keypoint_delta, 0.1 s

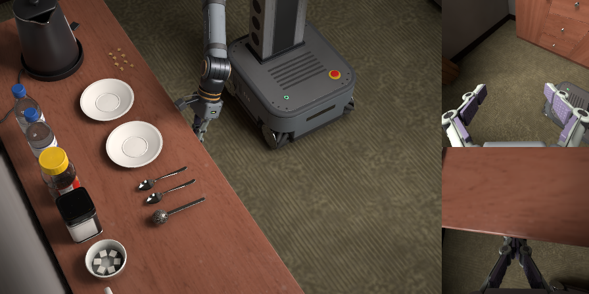R -93 1458 1021, -27 86 -43, -56 22 80, 0. L 745 1325 1490, -28 68 -68, -91 2 40, 106. Camera 1615, -1 82 57, 100 1 0

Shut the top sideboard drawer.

R518491512518490467473507531 L498499499500501499500500499
